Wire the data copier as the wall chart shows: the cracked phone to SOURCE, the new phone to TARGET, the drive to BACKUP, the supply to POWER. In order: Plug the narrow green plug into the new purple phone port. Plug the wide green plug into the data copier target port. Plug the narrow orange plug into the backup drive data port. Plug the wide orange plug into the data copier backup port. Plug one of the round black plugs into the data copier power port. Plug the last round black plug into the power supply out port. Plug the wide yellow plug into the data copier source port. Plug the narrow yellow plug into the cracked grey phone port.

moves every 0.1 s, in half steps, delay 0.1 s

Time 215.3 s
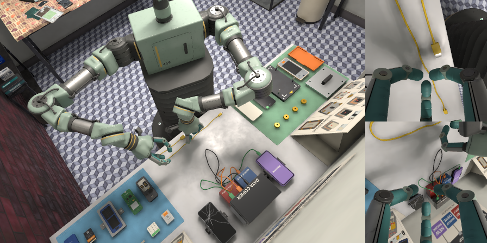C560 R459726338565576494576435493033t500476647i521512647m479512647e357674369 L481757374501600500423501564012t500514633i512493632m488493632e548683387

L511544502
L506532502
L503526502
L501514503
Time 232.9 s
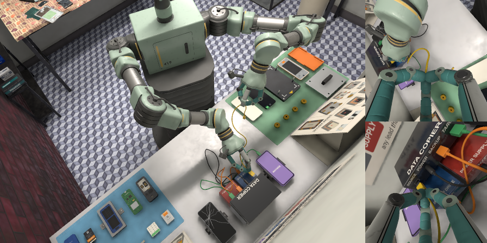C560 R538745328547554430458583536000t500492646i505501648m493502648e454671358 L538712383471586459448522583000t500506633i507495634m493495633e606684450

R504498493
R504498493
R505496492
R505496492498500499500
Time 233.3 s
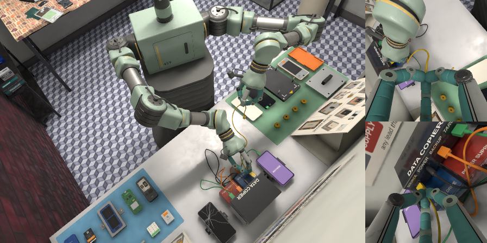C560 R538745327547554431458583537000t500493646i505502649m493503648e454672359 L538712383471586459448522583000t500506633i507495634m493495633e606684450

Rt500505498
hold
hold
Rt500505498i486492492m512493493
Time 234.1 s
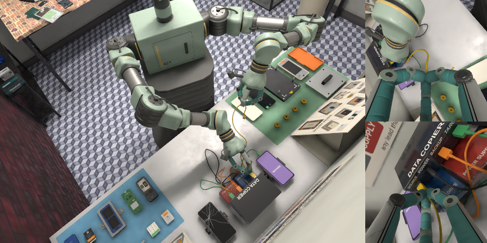C560 R539745326547554430459583537000t500494646i506503649m493504649e455672359 L538712383471587459448522583000t500506633i507495634m493495633e606684450

R508490491t500509495i481489487m518490488
R509488489i480488486m519489487
R510488488t500510494i479487485m520488486
R512488489t500510494i478486484m521487485e501514498
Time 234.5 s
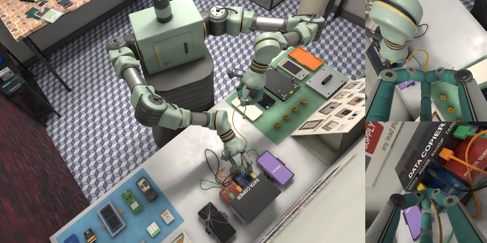C560 R539744326547554430459583537000t500495645i506504649m493505649e455672359 L538712383471586459448522583000t500506633i507495634m493495633e606684450

R508492491t500511494i477486483m522487484
Rt500511494i475485482m523486483
Rt500511493i474484481m524485482
Rt500511493i473483480m525485481
Rt500512493i472483479m526484480
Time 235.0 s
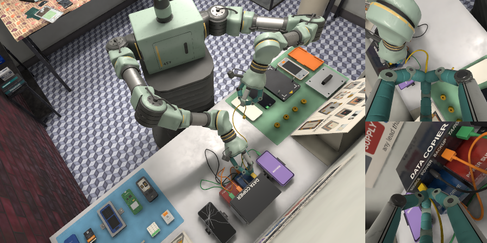C560 R540744326547555431458583537000t500498644i506505649m493505649e455673359 L538712383471587459448522583000t500506633i507495634m493495633e606684450

R504494493t500512492i472483477m527484479
R499498497t500512493i472483478m526484480
R495502504t500511493i473483479m525485480
R495502504t500505496i481488485m518489486
Rt500494500i496497493m504498494
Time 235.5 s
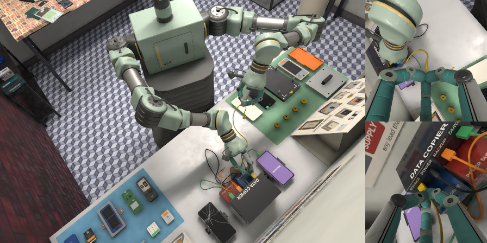C560 R540745326547554430458583536000t500498644i506504649m493504649e454673358 L538712383471587459448522583000t500506633i507495634m493495633e606684450

Rt500487502i507504497m494504497
Rt500486503i509506498m492505499
R495496504t500486504i509507499m491506500
Rt500488504i506504501m495504501
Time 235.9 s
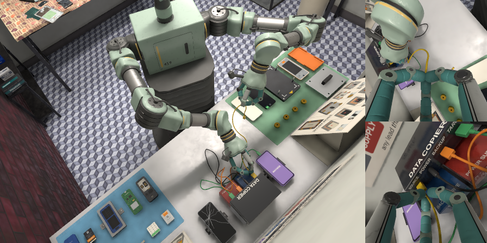C560 R540745326547554430459584536012t500486645i512507646m488507646e454674358 L538712383471586459448522583000t500506633i507495634m493495633e606684450

Rt500498501i502501501m499501501
R496496502t500502500
R494488506502500501500i499499500
R492478509503500502500t500497500i503502500m496502500
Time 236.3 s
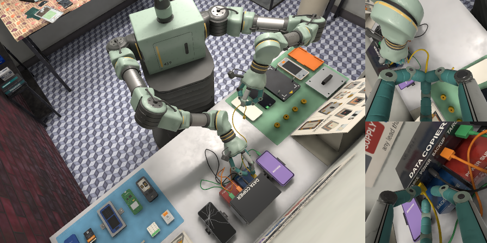C560 R540745326547554430459584536020t500482647i516509647m485509647e454674358 L538712383471587459448522583000t500506633i507495634m493495633e606684450

R486468515507500504500t500493500i506503500m494503500
R483464520507500507500t500494500
R479462522509500508500
R477464528510502506500i501501500
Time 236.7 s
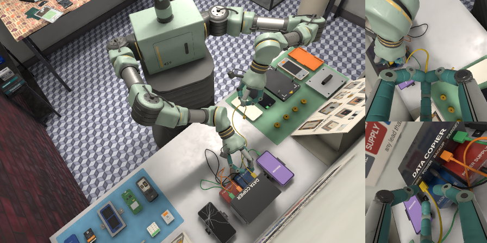C560 R537740328546558432456581539031t500476647i520511647m480511647e452668358 L538712383471587459448522583000t500506633i507495634m493495633e606684450

R465468540517508496500
R454474554524516484500
R445480560528522478500
R444482562531524477500
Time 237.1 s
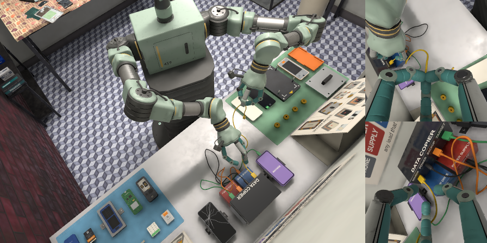C560 R531735336544563437462577551032t500476647i521512647m479512647e448661358 L538712383471586459448522583000t500506633i507495634m493495633e606684450

R445482560531524477500
R449482558531524477500
R450484556531524477500
R454484554531524477500
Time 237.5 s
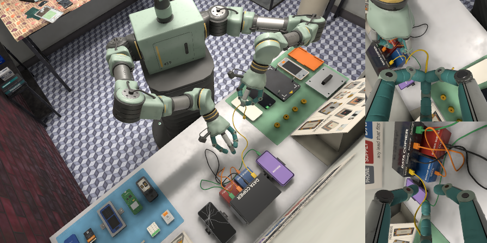C560 R522733347545569443481570569032t500476647i521512647m479512647e440658356 L538712383471586459448522583000t500506633i507495634m493495633e606684450

R458486551531524477500
R460486548530526479500
R463488547530526479500
R467488548532526480500
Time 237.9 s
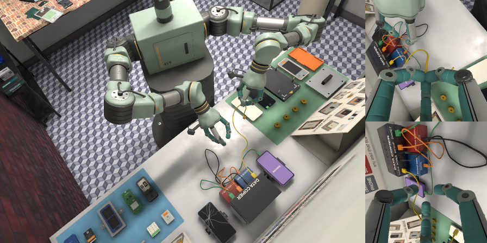C560 R515731355546573449502556583032t500476647i521512647m479512647e433656355 L538712383471586459448522583000t500506633i507495634m493495633e606684450

R470490547532526480500
R474490548532526480500
R477490544531526482500
R481490545531526482500
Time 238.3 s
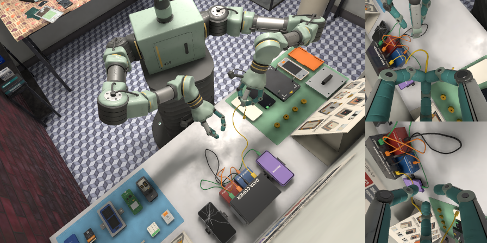C560 R510729364548576456523538590032t500476647i521512647m479512647e429656354 L538712383471586459448522583000t500506633i507495634m493495633e606684450

R483492541531526482500
R486494541531526482500
R488496537532528483500
R492496535532528483500
